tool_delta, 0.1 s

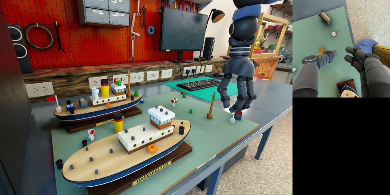R 329 214 492, 6 100 -7, 23 -9 -97, 22, tips 0 -23 177, 15 22 178, -15 21 178. Camera 1174, 1 36 93, 100 -3 0

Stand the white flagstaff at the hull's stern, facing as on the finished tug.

R506496506500501500500t500500500i500500500m500500500
